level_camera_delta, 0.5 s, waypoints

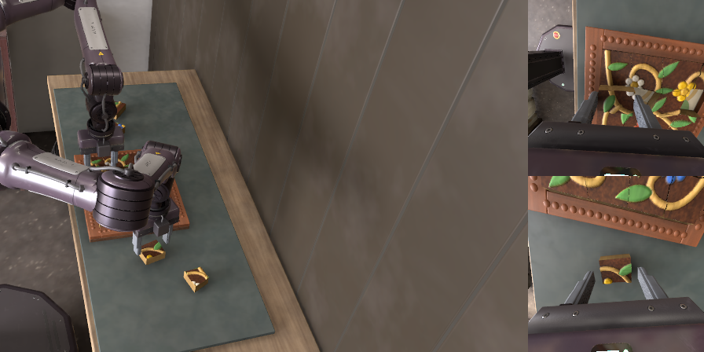R -65 1187 992, 0 100 0, 80 0 59, 69. L -234 1174 1224, 0 100 0, 93 0 38, 56. Base. Camera 1245, 12 67 73, 98 -18 0

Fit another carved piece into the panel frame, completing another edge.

R500516500500500500500 L498520500500500500491 B500500500
